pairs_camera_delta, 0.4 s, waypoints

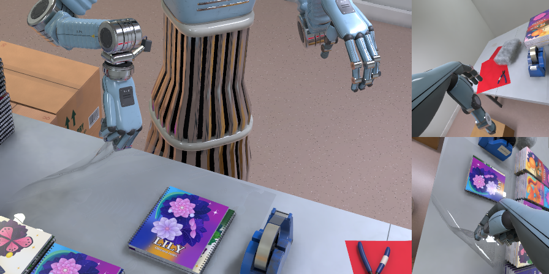R -208 -4 1466, -57 31 76, 37 92 -10, 0, tips 15 82 125, 19 90 128, 6 77 75, -9 64 58, -22 63 51. L 298 -152 1446, -5 76 64, -42 -60 68, 108, tips 16 -23 126, 25 -155 127, 7 -155 127, -11 -156 122, -28 -156 103. Camera 1089, 6 -76 -64

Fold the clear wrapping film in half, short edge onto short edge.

R: position x=+37 y=+34 z=-54 rotation rx=+6.8 ry=-2.3 rz=+3.3 thumb thumb_x=+4 thumb_y=+21 thumb_z=-10 index index_x=+5 index_y=-26 index_z=-13 middle middle_x=+1 middle_y=-3 middle_z=-3 ring ring_x=-1 ring_y=+0 ring_z=+0 little little_x=+1 little_y=+0 little_z=+0 | L: position x=+0 y=+0 z=+0 rotation rx=+0.0 ry=+0.0 rz=+0.1
